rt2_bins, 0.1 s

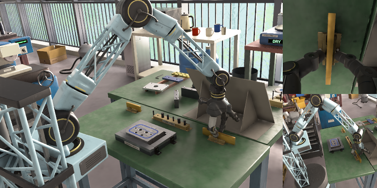R 632 -398 49, 4 -1 -100, 99 -17 4, 19, tips 0 -23 176, 30 122 160, 0 20 178, -30 124 157. Camera -524 -843 767, 74 56 -38, 57 -82 -9

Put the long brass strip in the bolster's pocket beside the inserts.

0 128 128 128 128 128 128 237 128 129 128 128 128 128 128 127 128 128 128 128
